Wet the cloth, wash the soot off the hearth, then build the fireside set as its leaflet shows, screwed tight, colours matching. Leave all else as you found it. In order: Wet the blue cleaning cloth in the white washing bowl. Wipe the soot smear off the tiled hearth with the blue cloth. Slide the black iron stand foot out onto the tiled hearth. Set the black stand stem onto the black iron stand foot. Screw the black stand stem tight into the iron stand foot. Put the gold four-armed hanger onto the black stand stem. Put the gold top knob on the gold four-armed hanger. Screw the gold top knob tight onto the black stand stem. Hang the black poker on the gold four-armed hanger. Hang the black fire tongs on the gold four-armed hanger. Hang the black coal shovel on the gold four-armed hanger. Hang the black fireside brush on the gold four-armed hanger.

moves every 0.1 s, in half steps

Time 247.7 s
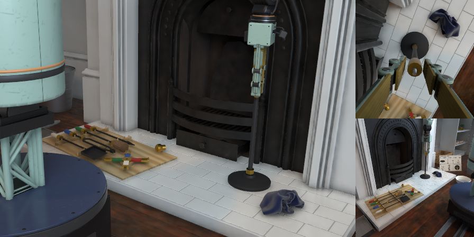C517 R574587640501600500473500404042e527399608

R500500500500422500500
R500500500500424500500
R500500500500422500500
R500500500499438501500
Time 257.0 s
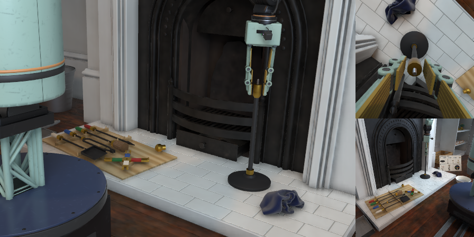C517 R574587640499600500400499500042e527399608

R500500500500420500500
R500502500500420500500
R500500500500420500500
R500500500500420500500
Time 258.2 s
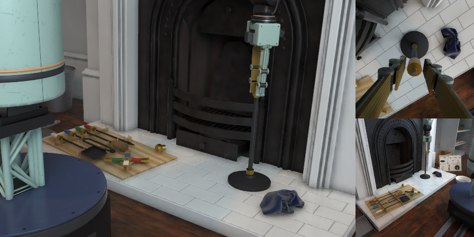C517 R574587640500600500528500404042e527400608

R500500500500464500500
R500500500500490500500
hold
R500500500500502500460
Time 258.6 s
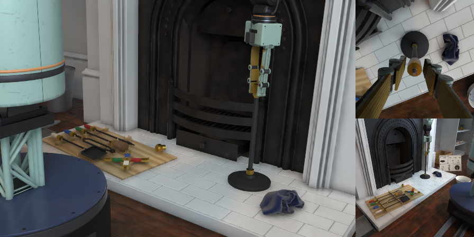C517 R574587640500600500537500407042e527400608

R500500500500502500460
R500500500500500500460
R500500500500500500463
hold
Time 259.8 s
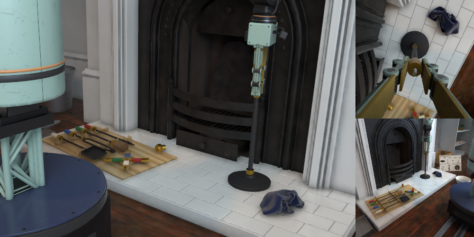C517 R574587640500600500454500411029e527400608

R500500500499582501500
R500500500499580501500
R500500500499580501500
R500500500499582501500
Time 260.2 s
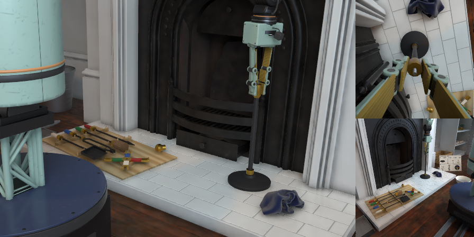C517 R574587640500600500411500455029e528400608

R500500500499582501500
R500500500499580501500
R500500500499580501500
R500500500499580501500
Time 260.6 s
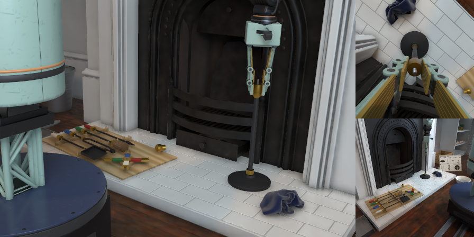C517 R574588640500600500401500515029e527400608

R500500500499582501500
R500500500499582501500
R500500500501580501500
R500498500501580501500
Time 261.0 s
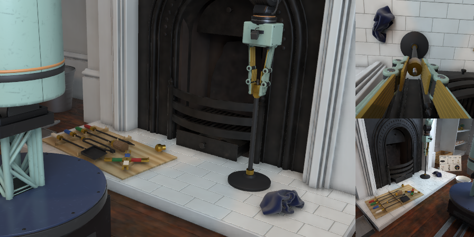C517 R574588640500600500429500570029e527400608

R500498500500582500500
R500498500500582500500
R500498500501582501500
R500498500500580500500
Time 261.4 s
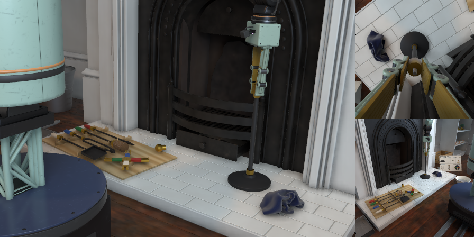C517 R574588640500600500484500599029e528400608

R500498500500578500500
R500498500500578500500
R500498500500578500500
R500498500500578500500
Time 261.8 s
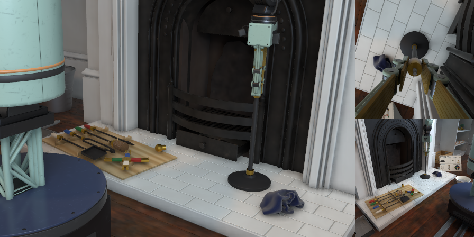C517 R574588640500600500543500590029e527399608

R500498500501578501500
R500498500500578500500
R500498500500578500500
R500498500500578500500
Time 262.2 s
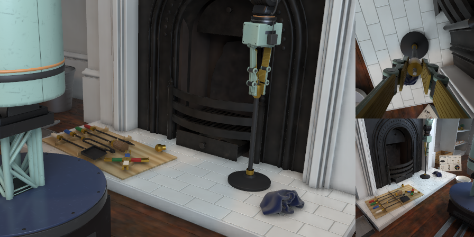C517 R574588640500600500587500550029e527399608

R500498500500578500500
R500498500500578500500
R500498500500578500500
R500498500500578500500
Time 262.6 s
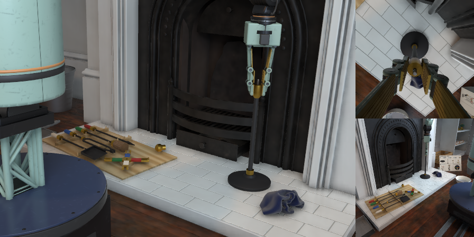C517 R574588640500600500600500492029e527399608

R500498500500578500500
R500498500500578500500
R500498500500576500500
R500498500500568500500
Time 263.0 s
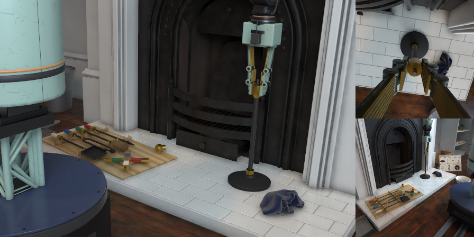C517 R574588640500600500579500438029e527400608

R500498500500538500500
hold
hold
R500498500500500500513
hold
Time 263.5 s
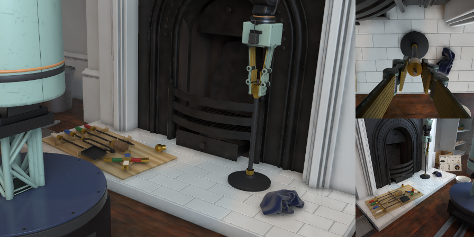C517 R574588640500600500572500431029e527400608

hold
hold
hold
R500500500500476500500
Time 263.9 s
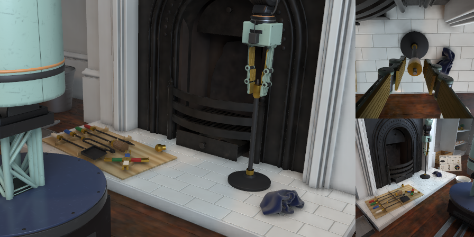C517 R574587640500600500572500431042e527399608

R500500500500444500500
R500500500500424500500
R501502499499418501500
R501502499499418501500
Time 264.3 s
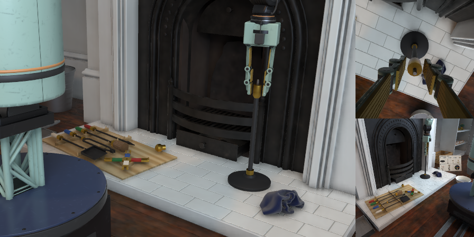C517 R575588640500600500597500475042e527400608

R500502500500418500500
R500500500500418500500
R500500500500420500500
R500500500500420500500
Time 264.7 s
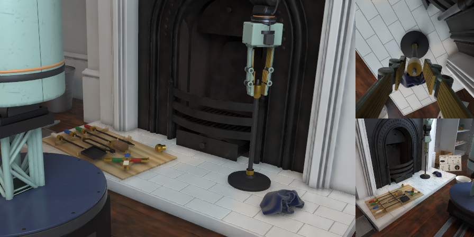C517 R575588640500600499593500537042e527400608

R500500500500420500500
R500500500500422500500
R500500500500422500500
R500500500500426500500
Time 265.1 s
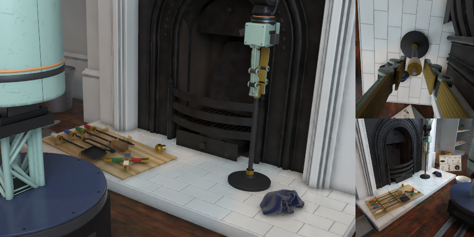C517 R575588640501600500555500583042e527400608

R500502500500452500500
R500502500500482500500
R500500500
R500498500500502500460
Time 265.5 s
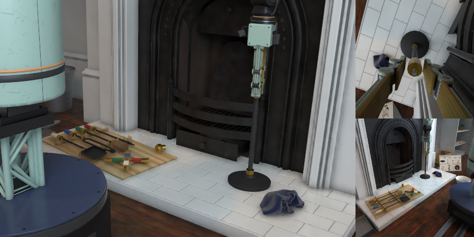C517 R575588640501600500535500594042e527400608

R500500500500502500460
R500500500500500500460
hold
hold
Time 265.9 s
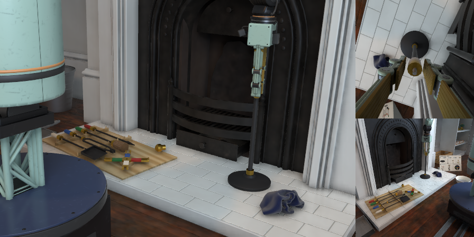C517 R575588640501600500535500594041e527400608

hold
R500500500500500500464
hold
R500500500500504500500
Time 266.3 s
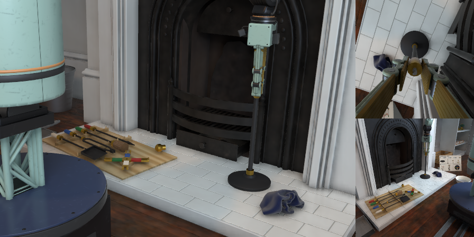C517 R575588640501600500536500593029e527400608

R500500500500532500500
R500500500500562500500
R500500500500576500500
R500500500500578500500
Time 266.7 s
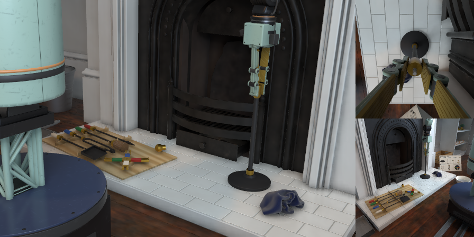C517 R575588640501600500574500567029e527400608

R500500500500580500500
R500500500500580500500
R500500500500580500500
R500500500501576501500
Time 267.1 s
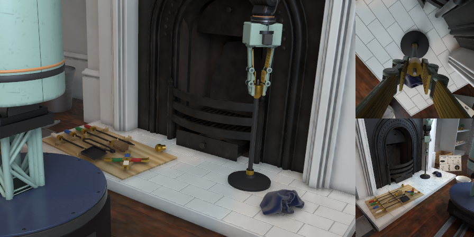C517 R574588640500600499599500513029e527400609

R500500500501564501500
R500500500500552500500
R500500500500548500500
R500500500500548500500
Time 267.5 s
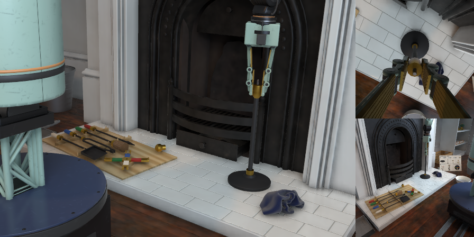C517 R574588640500600500596500473029e527400608

R500500500500548500500
R500500500501550499500
R501500499501550499500
R501500499500544500500
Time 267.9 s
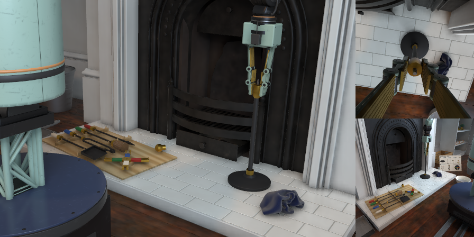C517 R574588640500600500581500442029e527400608

R500500500499528501500
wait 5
R501502499
hold
hold
R500500500500500500500
hold
hold
hold
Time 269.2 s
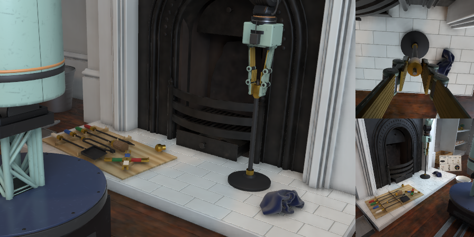C517 R574588640499600500576500436029e527400608

R500500500500500500516
hold
hold
hold
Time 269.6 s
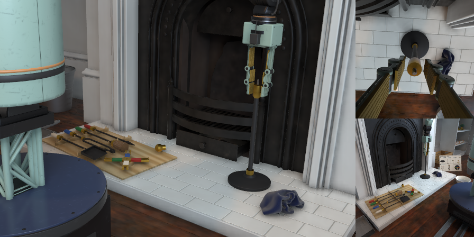C517 R574588640499600500576500436045e528400608

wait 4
R499500501
hold
R500500500501502499500
hold
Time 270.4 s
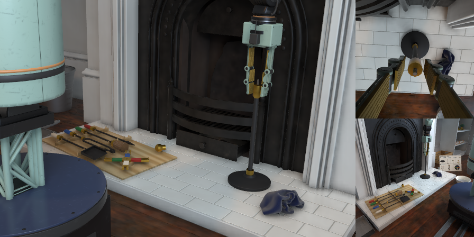C517 R574588640500600500576500435045e527400608

R500500500500500500500
R500498500
R500482500
R501462499
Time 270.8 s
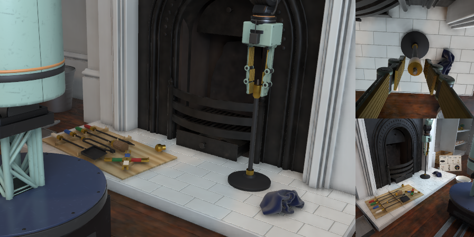C517 R574587640500600500576500435045e527399608

R500438500499496501500
R494424503499492501500
R479436507499478499500
R463460514500464494500
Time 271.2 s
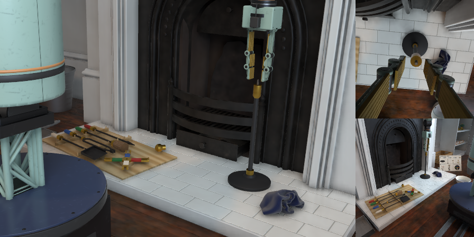C517 R572572640501600500581499442045e523385607

R455484520500456494500
R450494521500454494500
R452500520500454494500
R449498520501452493500
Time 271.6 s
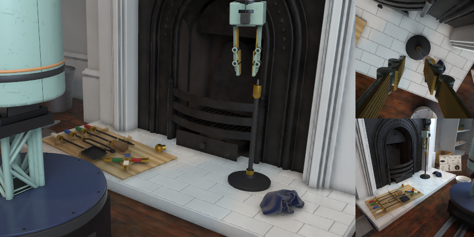C517 R562570645506600502596495473045e517379612

R450500518501452493500
R450504515501454493500
R450510515500454494500
R450514513501454496500
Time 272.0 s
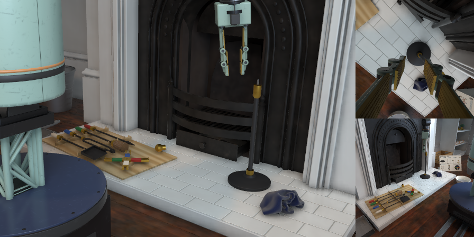C517 R551571649511599506599488509045e511376617

R455516511501458496500
R462516507501462496500
R466516506500468497500
R473514504501480499500
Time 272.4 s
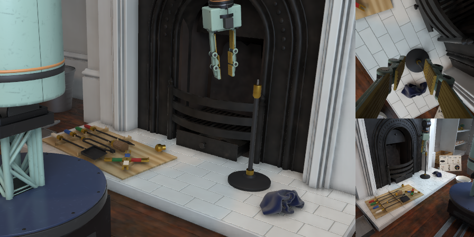C517 R543574651512599510592485537045e509377620

R479510501501488499500
R486508500500490497500
R486508500499490499500
R486508500499490499500
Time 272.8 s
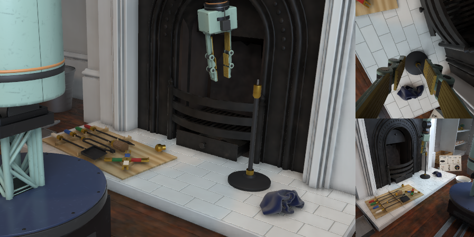C517 R540576651512599512588483545045e508378622

R487506501500490497500
R487506501500490497500
R487506501500490497500
R482512501500482497500
